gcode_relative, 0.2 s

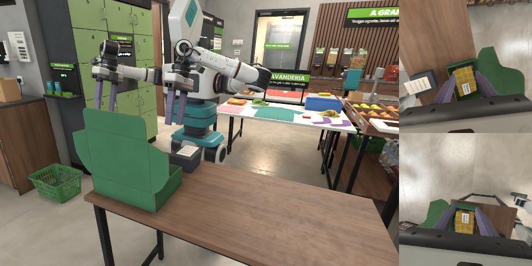R 524 -160 305, 29 1 -96, -96 -3 -29, 60. L 512 209 305, 29 2 -96, 96 3 29, 60. Base. Camera 1123 663 558, -81 -46 -36, -50 87 2

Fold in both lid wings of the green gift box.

T1 G91 G1 X29.1 Y13.6 Z-1.4 A-0.4 B-1.6 C1.3 S59.9
T2 G91 G1 X20.4 Y15.0 Z-2.1 A-0.3 B-1.2 C1.3 S60.0
